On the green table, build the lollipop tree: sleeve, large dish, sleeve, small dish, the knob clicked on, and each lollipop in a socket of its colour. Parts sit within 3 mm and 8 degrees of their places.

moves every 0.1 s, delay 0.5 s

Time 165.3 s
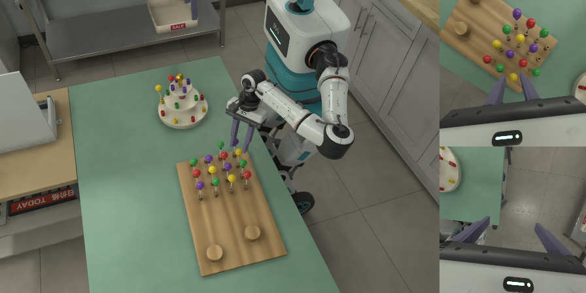C552 R466735623500600500471500596128e517697670 L515761447486597479415500553040e579704411

hold
hold
L500500500500500500479
hold
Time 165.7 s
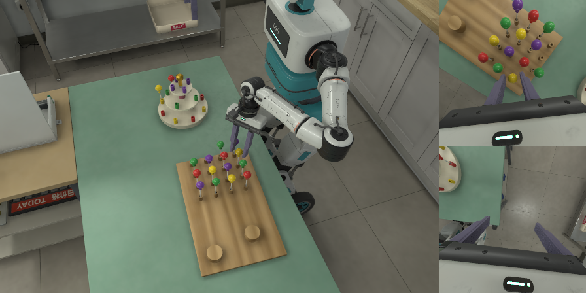C552 R466735623500600500471500596128e517697670 L515769447486597479415500553040e579706411

hold
hold
hold
hold
hold
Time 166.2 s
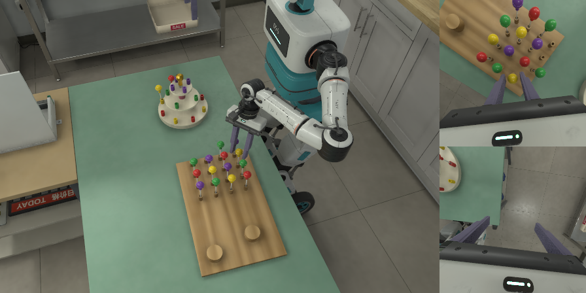C552 R466735623500600500471500596128e517697670 L515769447486597479415500553039e579707411

hold
L500492500
L500485500
L500480501e498490499
L500475500
L500465500
L500457500
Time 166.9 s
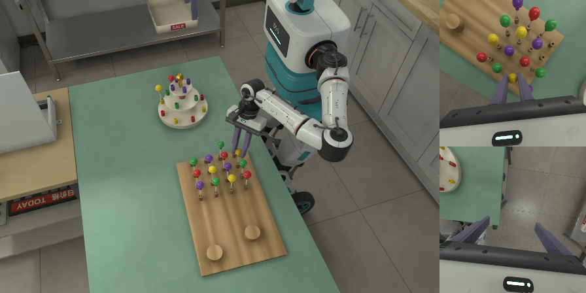C552 R466735623500600500471500596128e517697670 L515768447486597479415500553025e579706411

L498454503500501500500
L496456507499502500500
L489465520499506499500e476475507
L482476533500511499500e471468512
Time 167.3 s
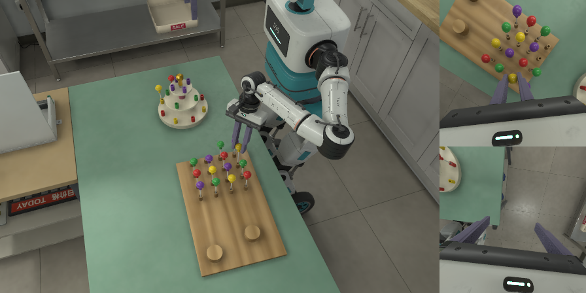C552 R466735623500600500471500596128e517696670 L515756447486597479415499553025e578702411

L479487537500515500500e471476513
L480495536501517500500e473488512
L482499532501518500500
L484501530501518500500
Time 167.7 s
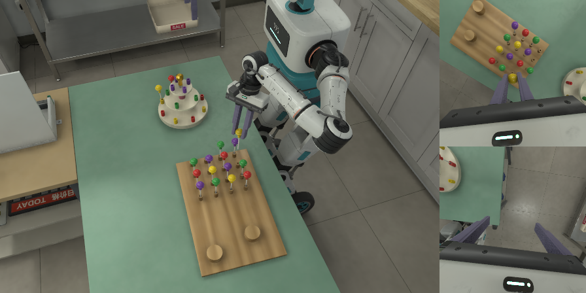C552 R466735623500600500471500596128e517696670 L513737452485597479418500557025e571694413

L485501528501518500500
L486501526501518500500
L487501524501518500500
L487501524500518500500
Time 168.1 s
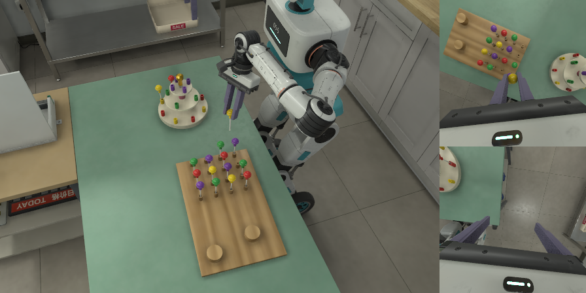C552 R466735623500600500471500596128e517696670 L504734467481597483435501576025e558686419

L488501523500518500500
L488501523501518500500
L488501522501518500500
L489501521500518500500
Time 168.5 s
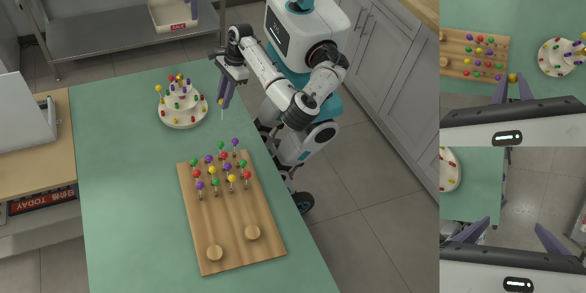C552 R466735623500600500471500596128e517696670 L499734478479597489455500589025e550686423

L489500521500517500500e488499510
L489500522500517500500e488498511
L489501522500518500500
L490501521500518500500
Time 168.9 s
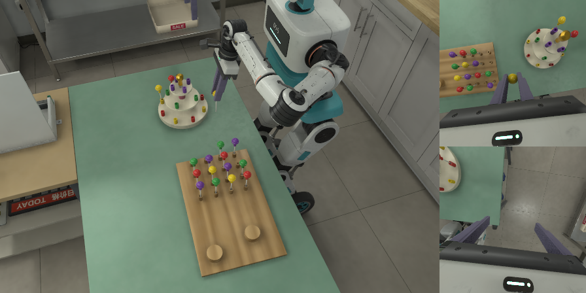C552 R466735623500600500471500596128e517696670 L493735489477597497485500599025e543687428

L489500521500518500500
L489501522500518500500
L489501522500518499500
L489501522500518500500
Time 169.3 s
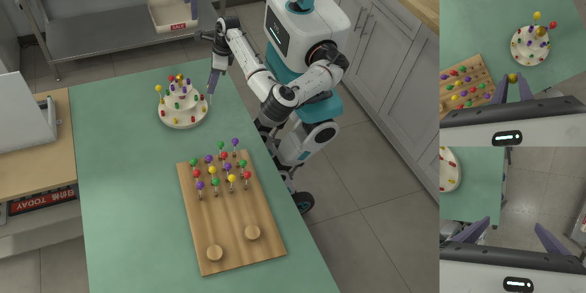C552 R466735623500600500471500596128e517696670 L488735499477597502512500599025e537687433

L489501523500518500500
L489501524500517500500
L488501524500517500500
L487501525500518500500
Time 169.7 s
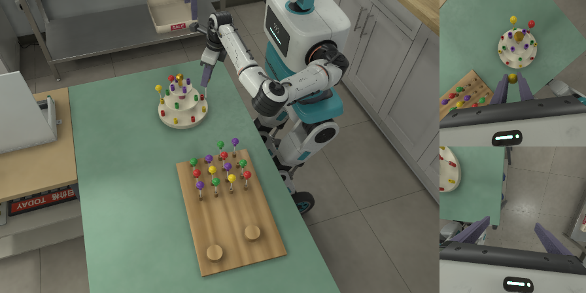C552 R466735623500600500471500596128e517696670 L483735509480598508539500592025e531688439

L487501527500518500500e486499525
L486502530500518501500e486498528
L483504533500518501500e486502531
L482509536500517500500e486503536
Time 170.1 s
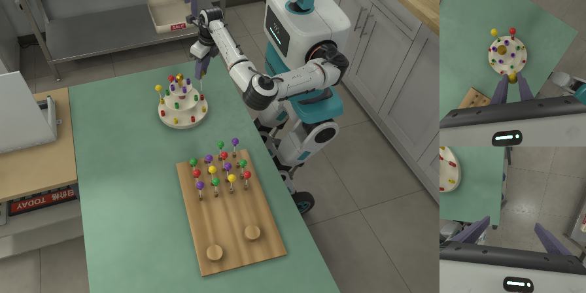C552 R466735623500600500471500596128e517696670 L478736519484598513562500578025e525690448

L482518535500514500500
L484527530500510501500e490518529
L490537518500506501500
L496541506
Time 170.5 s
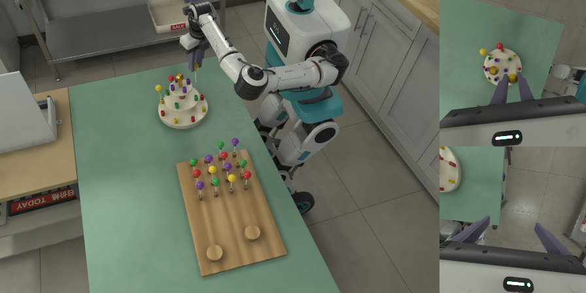C552 R466735623500600500471500596128e517696670 L473736530488598516580500560025e519690460

L499533500
L500522500
L501511500
hold
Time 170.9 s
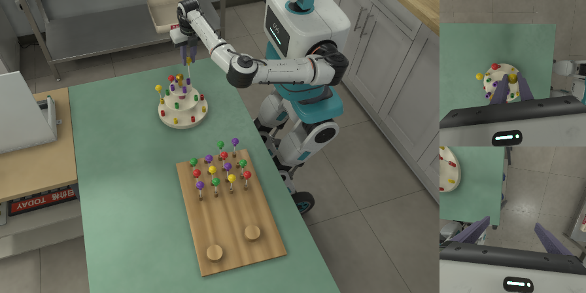C552 R466735623500600500471500596128e517697670 L465746545492598518590500544025e514696473

hold
L500500500
L500501500
L500503500
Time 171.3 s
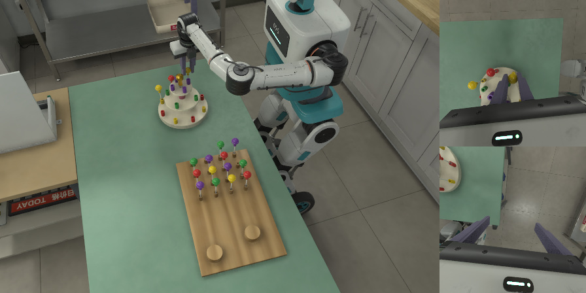C552 R466735623500600500471500596128e517696670 L465759545491598518590500543025e514702472

L500506499500500499500
L500508499
L500509500
L500510501
L500510501
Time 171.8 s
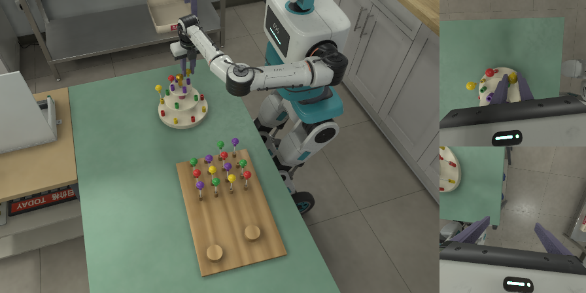C552 R466735623500600500471500596128e517697670 L465759545491598518590500543025e514703472

L501508501
L501506501
hold
hold
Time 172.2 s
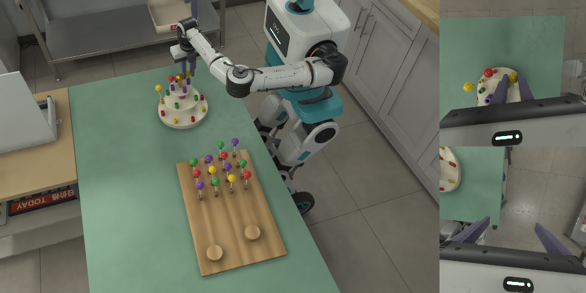C552 R466735623500600500471500596128e517697670 L465763545492598518590499543025e514705472

L500501500500500499515
hold
hold
hold
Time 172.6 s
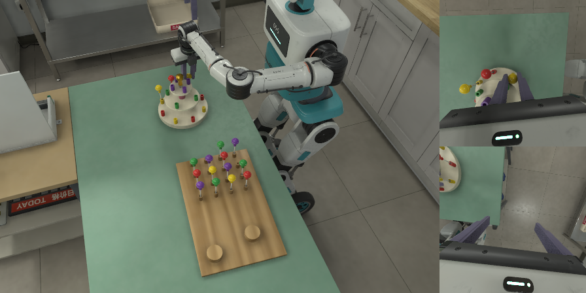C552 R466735623500600500471500596128e517696670 L465766545492598518590500543025e514706472

hold
hold
L500498500
L500492500
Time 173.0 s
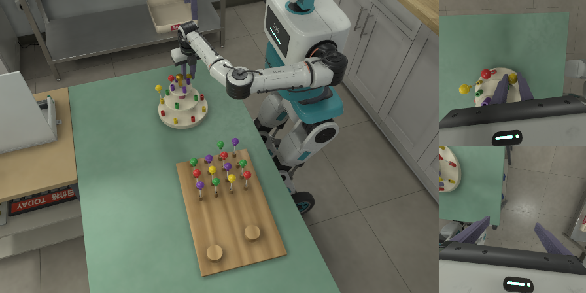C552 R466735623500600500471500596128e517697670 L465766545492598518590499543037e514706472

L500484500
L500478500
L500472500
L500462500e501477502
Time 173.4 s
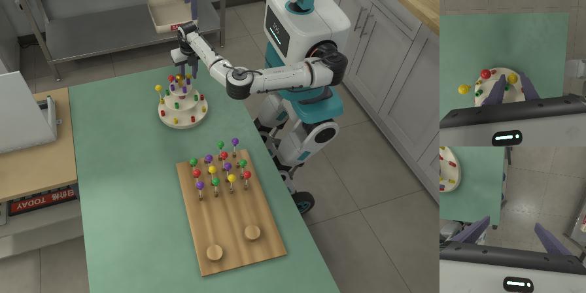C552 R466735623500600500471500596128e517697670 L465766545493598518590499543040e514706473

L501456497500499500500
L505461485500497500500
L510471472500494500500
L514483461501490500500
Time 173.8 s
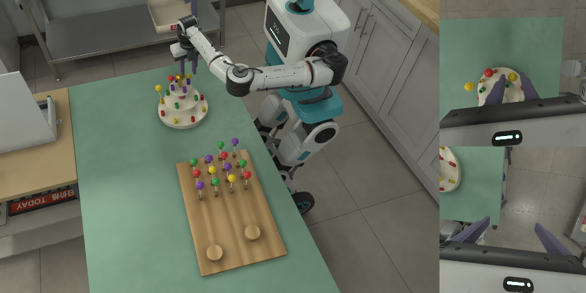C552 R466735623500600500471500596128e517697670 L465754545493598518590499543040e514702473

L517493453501486500500
L517500453501483500500e519501455
L516504457500482500500e521502459
L515505461500482500500e521501465
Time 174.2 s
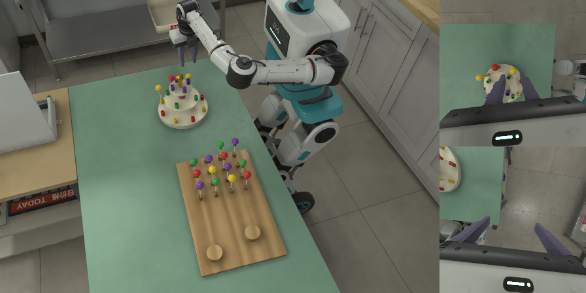C552 R466735623500600500471500596128e517697670 L467740539491598518588499548040e516693468

L513504463500482500496e521503469
L512504465500482500500e520502474
L512504466500482499500
L512503467500482500500
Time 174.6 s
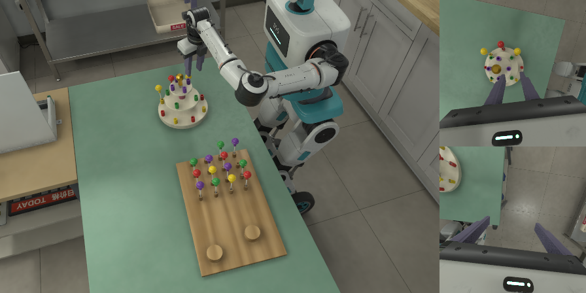C552 R466735623500600500471500596128e517696670 L475739517485598516571500570040e524694448

L511503468500482500500
L511504468500481500500
L511504468500481500500
L512503467500482500500
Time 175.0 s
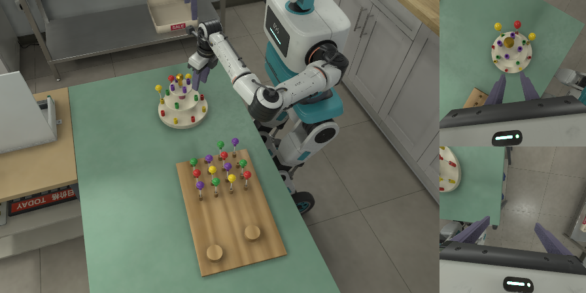C552 R466735623500600500471500596128e517697670 L480740503481597512552499585040e534695435

L512503466500482501500
L513504466500482501500
L513504465500482500500
L514504462499482500500e528500486
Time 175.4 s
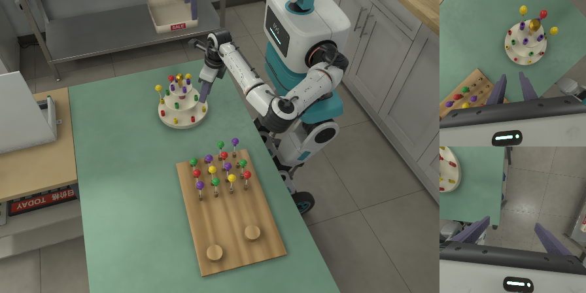C552 R466735623500600500471500596128e517697670 L485742489478597507526499597036e543696426

L515504459499482500500e533500485
L517507455500483500500
L518513453500484500500
L516521458499487501500
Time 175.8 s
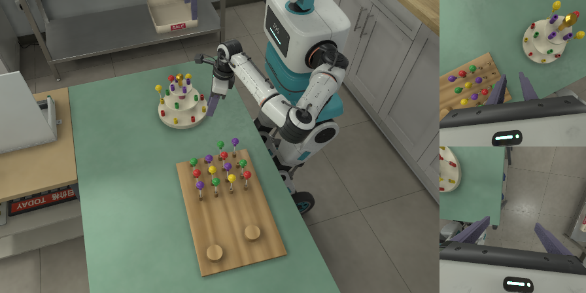C552 R466735623500600500471500596128e517697670 L491743473475597501498499600036e555698419

L513528467499492500500
L507526481500496500500
L503521492
L501511498
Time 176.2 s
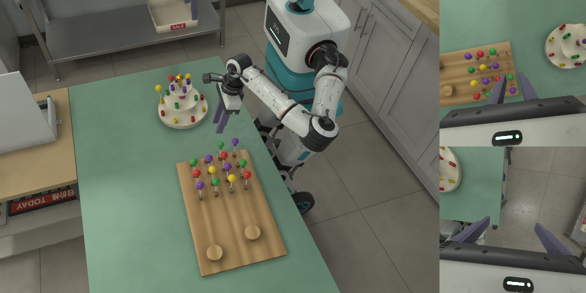C552 R466735623500600500471500596128e517696670 L499748452475597493469499595036e571700412

L500503500
hold
hold
L499506500499500499500
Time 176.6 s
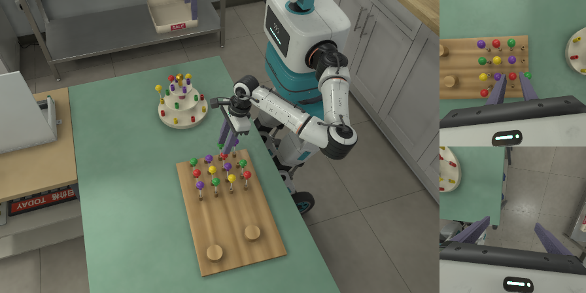C552 R466735623500600500471500596128e517696670 L501758444475597492464499593036e581704410

L499512501
L499516501
L500517500
L500516500
L500514500
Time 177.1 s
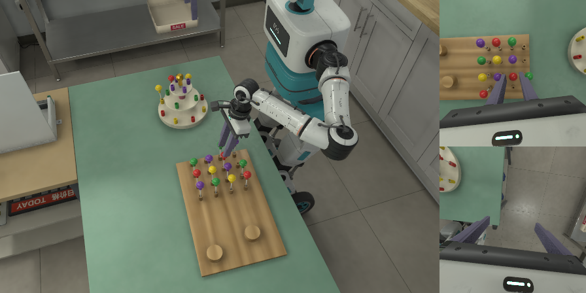C552 R466735623500600500471500596128e517696670 L501760444476597491464500593036e580704410

L501508500
hold
hold
L499500500500500500483
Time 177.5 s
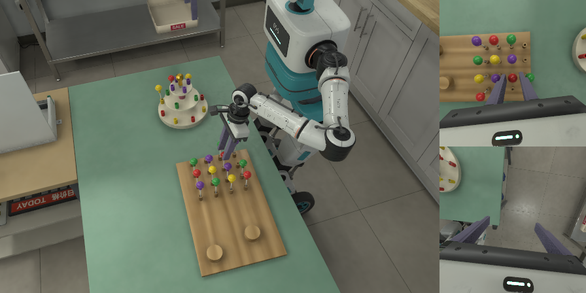C552 R466735623500600500471500596128e517696670 L501767444476597491464500593036e580706410

hold
hold
hold
hold
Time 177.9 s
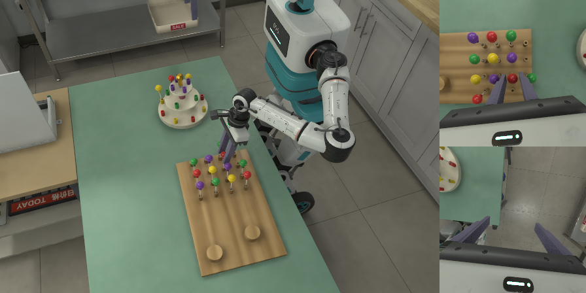C552 R466735623500600500471500596128e517696670 L501769444476597491464500593036e581707410

hold
L500493500
L500485500
L500480500e498492500
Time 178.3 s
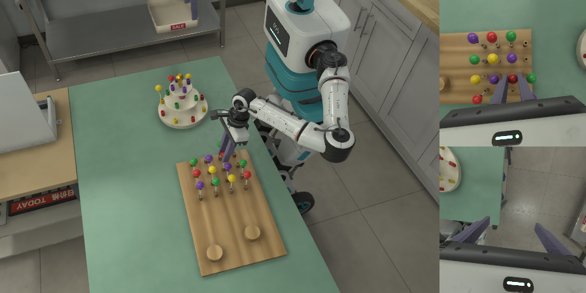C552 R466735623500600500471500596128e517696670 L501769444476597491464500593025e581707410

L500476500e498490499
L500468500
L499460501
L495459505
L489465512500501500500
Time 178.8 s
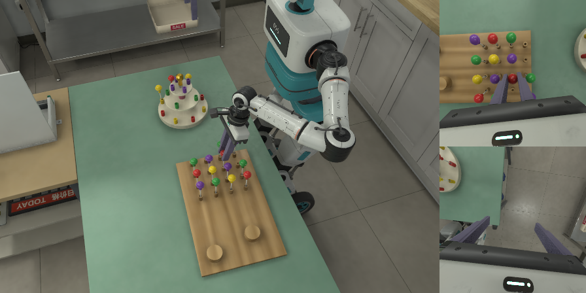C552 R466735623500600500471500596128e517696670 L501765444476597491464500593025e580705410

L478475522500503500500
L469485531500504500500
L465495536500505500500e455490517
L464501538501507500500
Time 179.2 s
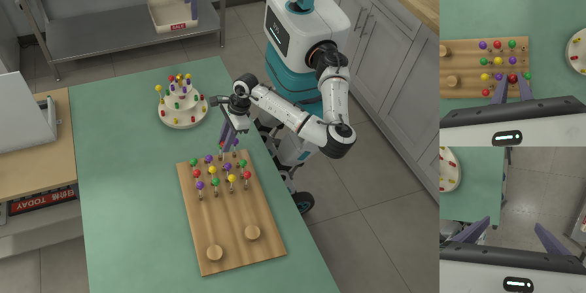C552 R466735623500600500471500596128e517696670 L501749445476597491464500593025e577700411

L463504538502508500500
L464506537502508500500
L464505537501509500500
L463505538501510500500
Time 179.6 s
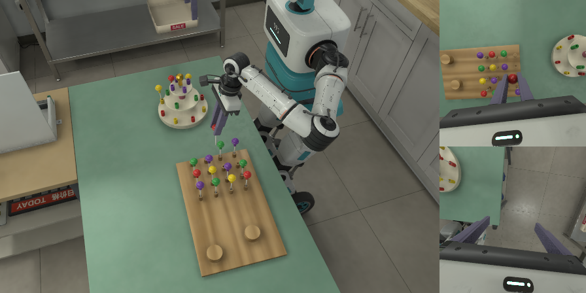C552 R466735623500600500471500596128e517696670 L488740458477597492470500595025e559696417

L463505538502509500500
L464505538502509501500e470500532
L464505538501509501500e472498535
L464506537501508501500e473500538
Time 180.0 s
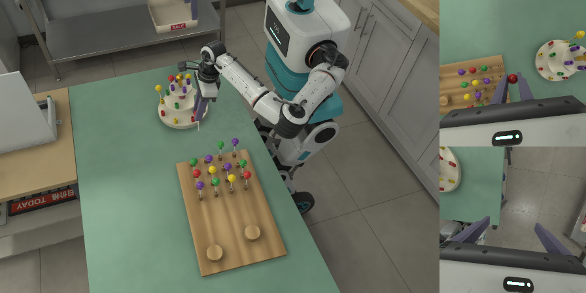C552 R466735623500600500471500596128e517696670 L472742475477597497482499598025e541696428

L464509536501507500500e476500541
L465513534501506500500
L470520529501504501500
L477527523501503501500
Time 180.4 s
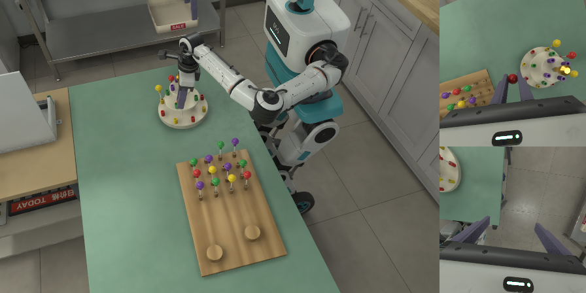C552 R466735623500600500471500596128e517696670 L458744490478598502494497600025e527696443

L487526512
L495520504500500501500
L498510500
L500503499
